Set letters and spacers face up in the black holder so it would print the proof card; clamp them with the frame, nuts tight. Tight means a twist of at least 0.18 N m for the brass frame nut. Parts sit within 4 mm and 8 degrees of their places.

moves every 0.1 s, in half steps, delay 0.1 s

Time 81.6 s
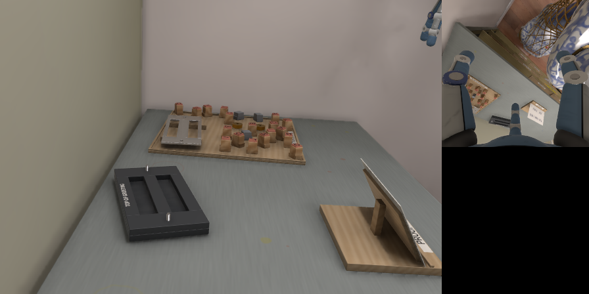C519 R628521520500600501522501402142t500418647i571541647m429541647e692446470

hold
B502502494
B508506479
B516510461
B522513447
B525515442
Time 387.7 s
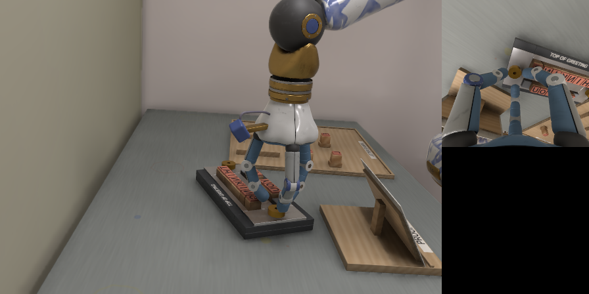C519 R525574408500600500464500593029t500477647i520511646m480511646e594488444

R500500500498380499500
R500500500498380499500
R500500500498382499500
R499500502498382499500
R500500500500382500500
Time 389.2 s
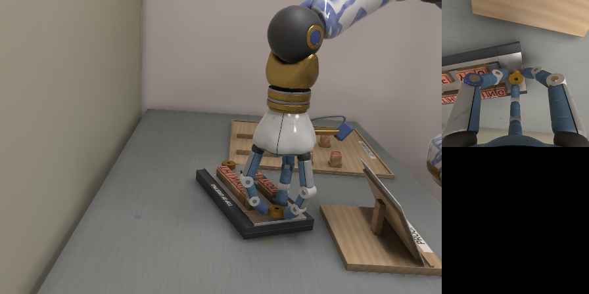C519 R525577408500600500467500406029t500477647i520511646m480511646e587490454

Rt500503500i498499500m502499500
Rt500505500i496498500m504498500
Rt500505500
Rt500505500i496498500m500501500
Rt500503499i497498499m504498499
Rt500513493i483490490m518490490
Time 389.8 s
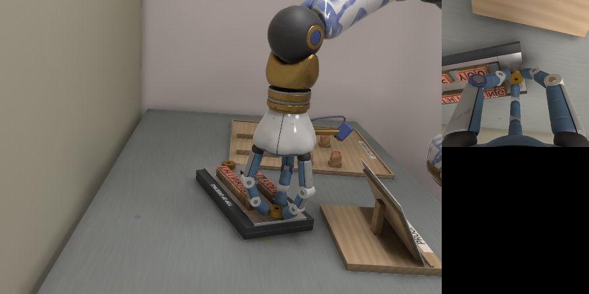C519 R525577408500600500467500406021t500483646i517510646m482510647e588490454

Rt500521487i474485481m529484481
Ri474485483m527484482
Rt500519490m526485483
Rt500514492i478488486
R501506503500502500500i477487485
R501506503500514500500t500516491i476487484m524486483
R502506501500530500500t500516490i476486483m525486482
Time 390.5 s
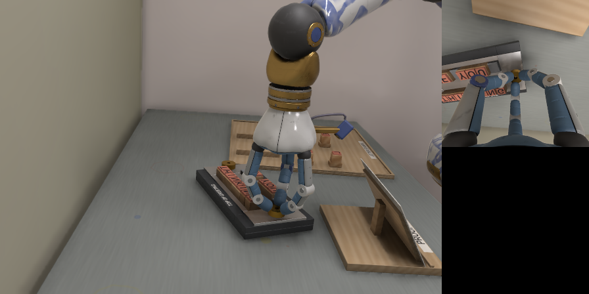C519 R525577408500600500465500406012t500488644i514507644m486508645e588490454

R502508501501560498500t500517490i475486482m526485481e500504496
R502510501503586499500t500518489i474486481m527485480
R500512500503600499500i473485480m527484479
R500514500502606501500t500519488i472485479m528484478
R501514503502608501500t500520487i471484478m529484477
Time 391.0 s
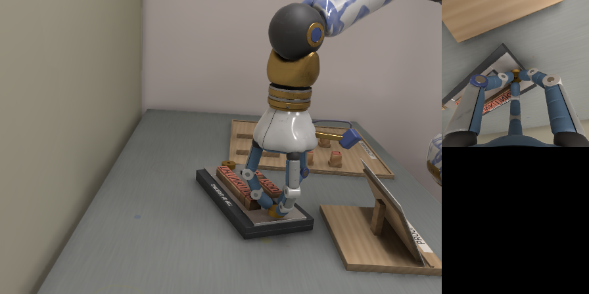C519 R525577408500600500415500448012t500488644i514507644m486508645e589490451

R501514503503608499500
R499514502501606498500t500521486i470483476m530483475
R501514503501604498500t500522485i469483475m531482474
R501514503503598499500
R501514503503588499500
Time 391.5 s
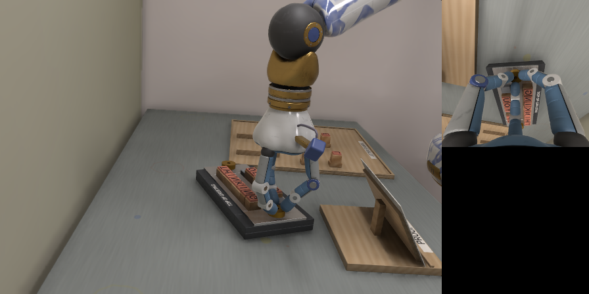C519 R525577408500600499408500539012t500488644i514507644m486508645e592489447

R501514503503562499500
R501514503503534499500
R501514503503514499500
hold
hold
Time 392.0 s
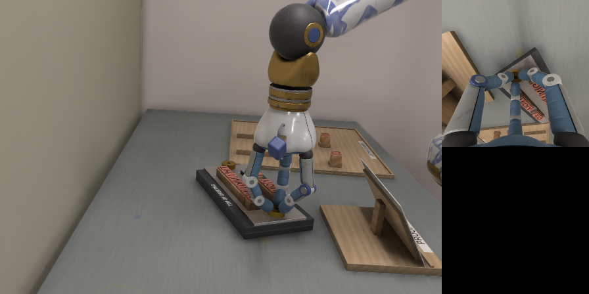C519 R525577408499600500429500570012t500488644i514507644m487508645e593489446

R501514503501512498500
R501514503501524498500
R501514503501528498500
R501514503503526499500
R501514503503518499500
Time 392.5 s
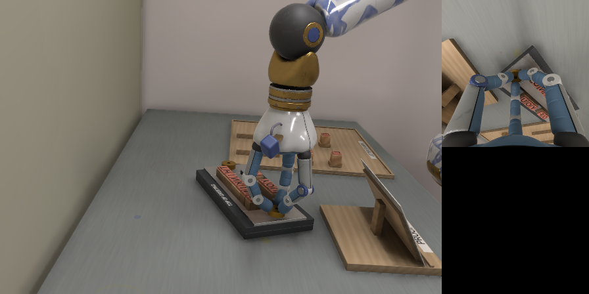C519 R525577408499600499440500580012t500488644i514506644m487508645e593489445

hold
R501514503501504496500
hold
hold
R501508503t500522486i469484476m530482475
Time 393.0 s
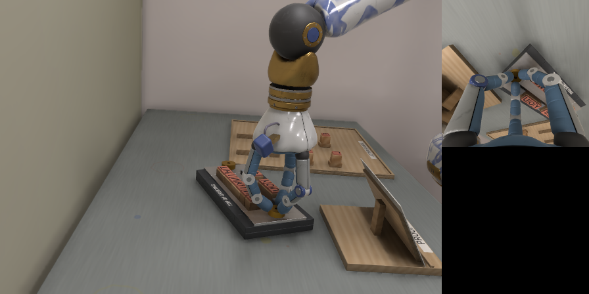C519 R525577408499600500444500583013t500488644i515506644m487508645e593489445

R501498503t500515491i476488484m523487484
R501476503t500500499i492498496m506496496
R500452506501502503500t500489502i505505501m493504501
R500442522499502513500t500487503i507507502m491505502
R499458539498502521500t500488503
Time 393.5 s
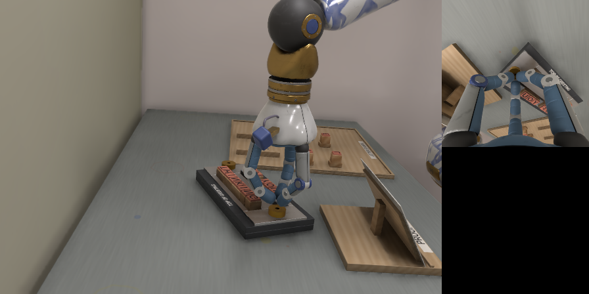C519 R525570409498600500445499583013t500483644i512507643m488507643e596483446

R499478551500502528500i506504502m494503502
R498492558500502532500
R500498543499500523500
R499500523499500513500
R499502508500500506500
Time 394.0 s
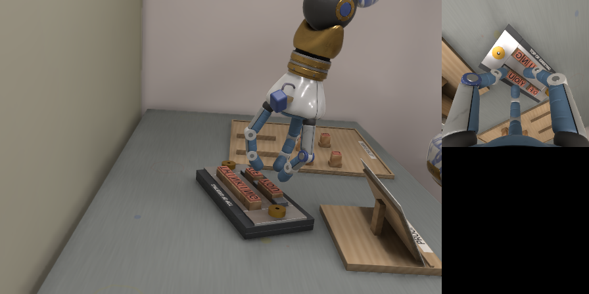C519 R524566420476597498447488584032t500475646i521512646m479512646e606469451

R499500502
hold
hold
hold
hold
Rt500479501i513507501m488507501
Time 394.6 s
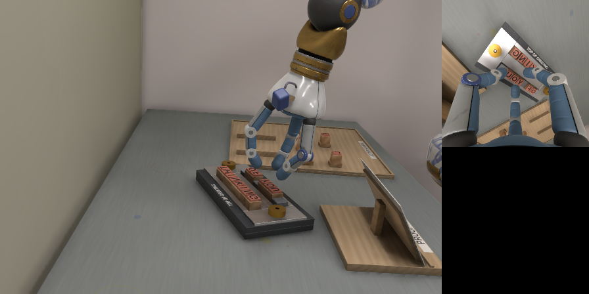C519 R523566421474597498447487584033t500475646i521512646m479512646e606469451

Rt500472503i519511504m481511504
Rt500472502i519511503m481511503
Rt500482501i519511501m481511501
Rt500487500i519511499m481511499
Rt500490500i518510498m482511498
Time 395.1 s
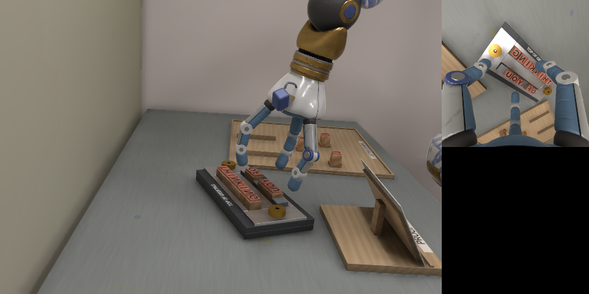C519 R523566421474597498447487584094t500442649i547527650m454526650e606469451

Rt500491500i513508499m486508499
Rt500492500i510506499m490506499
Rt500493500i507504499m493504499
Rt500493499i507504499m493504499
Rt500493499i506504499m494504499
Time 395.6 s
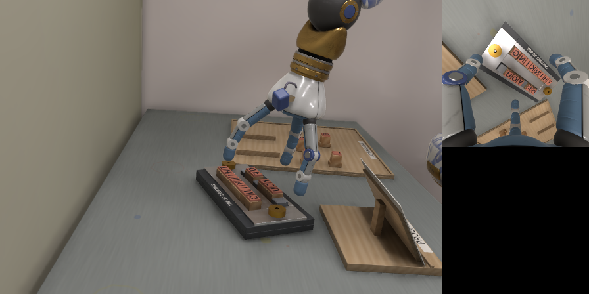C519 R523566421474597498447487584128t500429649i563537648m437536648e606469451

Rt500493499i506503499m494503499
Rt500494499i506503499m494503499
R500502500t500494498i504502499
R498506499500502500500t500496499
R497516497500504500500
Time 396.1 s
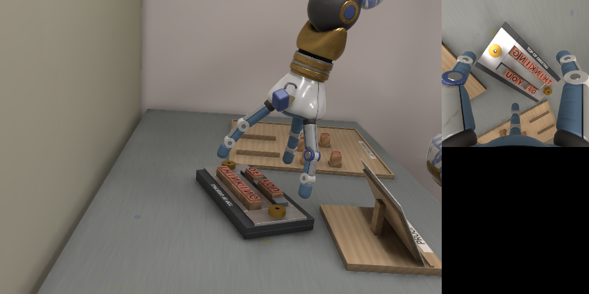C519 R523567421474597498447487584142t500419647i571541647m429541647e606469451

R497526497
R498534499500502500500
R500538500
R500538500
R500536500
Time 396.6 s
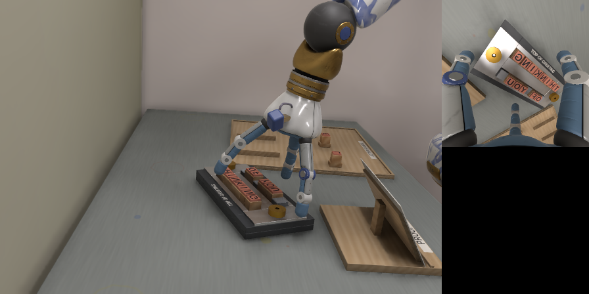C519 R523576420474597499449487585142t500418647i571541646m429541647e603473448

R500530500
R500522500
R500512500
R500504500
R498500499
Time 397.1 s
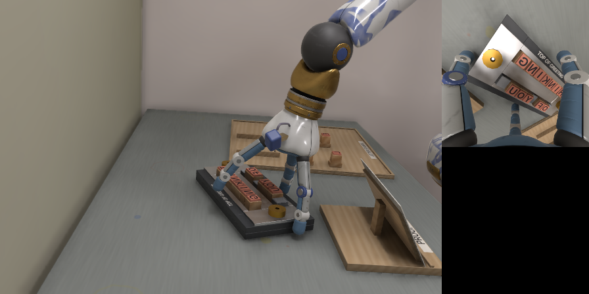C519 R523581420474597499449487585142t500418647i571541646m429541647e601476447

R494500500501502503500
R484498498501502507500
R472496495501502509500
R457496494501502513500
R444494490501504520500m508502502
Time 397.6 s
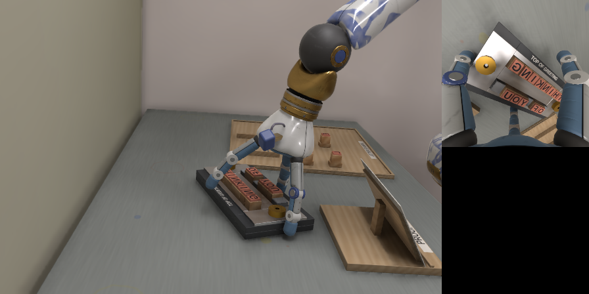C519 R518580419469595500452484586142t500418647i571541646m417538642e601478445

R430494487501502524500m521505506
R421492487500500526500
R423492488500502526500
R425492487500502526500t500504501m517501505
R426492485502502527500t500507502m516501504
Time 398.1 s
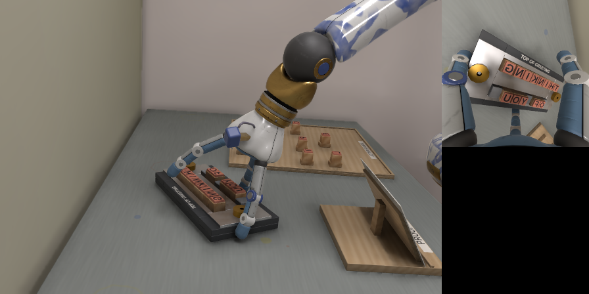C519 R500579416450587502460475588142t500416646i571541646m424545643e598487440

R430492487503502525500t500509502m517502504
R440492489502500522500
R452492491501500520500
R465492495
R480494496501498509500
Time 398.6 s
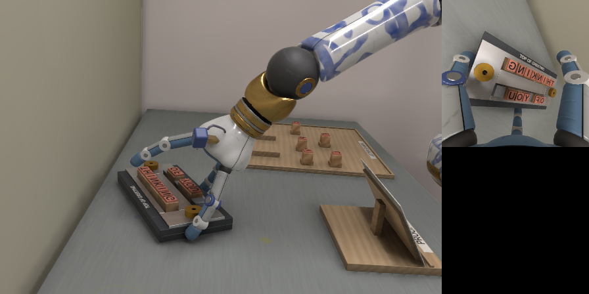C519 R486578413438578504467469589142t500420646i571541646m427550643e596497436

R493496501500498504500
R503496503
R507496503
R512496503
Rt500496500m511498503
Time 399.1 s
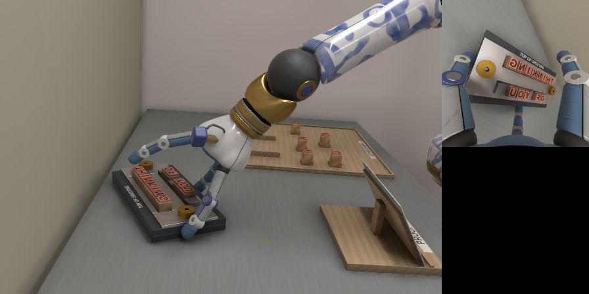C519 R487577414436577504467469589142t500422647i571541646m433550645e597495435

Rt500493499m512500502
Rt500492499m510501502
Rt500498500
Rt500502500
Rt500504500
Rt500502500
